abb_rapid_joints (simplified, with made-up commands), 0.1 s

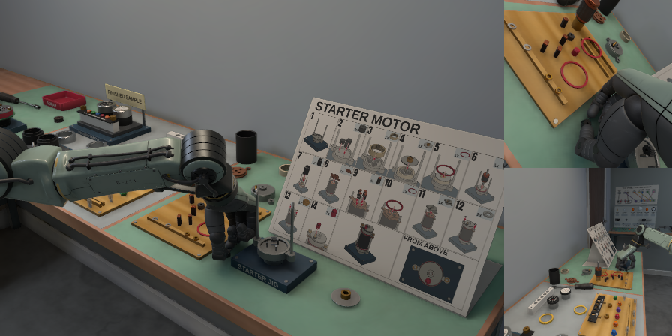R joints -5 21 77 27 -85 -72, 622 140 4, 4 -13 -99, 23 96 -12, 5, tips 23 39 129, 24 74 131, 8 52 89, -13 49 80. Torso joints 745. Base. Camera 764 -689 580, -10 90 -42, 99 11 -1
MoveAbsJ [-5.2,21.1,77.5,27.2,-85.2,-71.7], v10, fine, tool0;
g_MoveTo 5.0;
Set_thumb [22.6,38.8,128.9];
Set_index [23.8,73.6,130.5];
Set_middle [8.3,52.2,89.1];
Set_ring [-13.4,48.8,79.6];
Set_torso [744.7];
Set_base [0.0,0.0,0.0];

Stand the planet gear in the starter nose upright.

MoveAbsJ [-5.2,21.2,78.2,27.2,-85.9,-71.4], v30, fine, tool0;
Set_thumb [22.6,38.0,128.9];
Set_index [23.4,73.5,130.4];
Set_middle [8.3,52.4,89.9];
Set_ring [-13.4,48.7,79.8];
Set_base [0.1,0.0,0.0];
